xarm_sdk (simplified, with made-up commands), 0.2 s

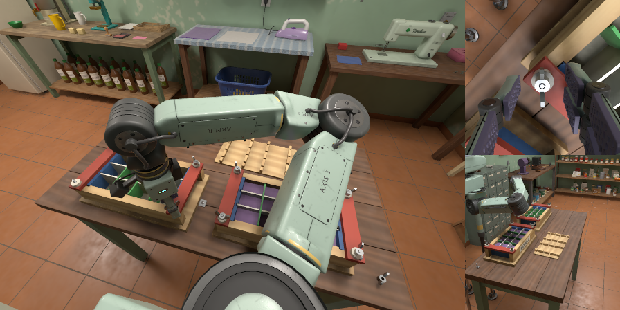R 407 230 122, 0 1 -100, 70 71 0, 45. Base. Camera 232 21 549, 65 18 -74, 27 -96 0
arm.set_servo_cartesian([407.4, 229.9, 122.2, 179.8, -0.3, 135.4])
arm.set_gripper_position(315)
base.move(0.0, 0.0, 0.0)

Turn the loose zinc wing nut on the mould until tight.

arm.set_servo_cartesian([407.4, 229.9, 122.2, 179.8, -0.2, 135.4])
arm.set_gripper_position(32)
base.move(0.1, -0.1, 0.0)
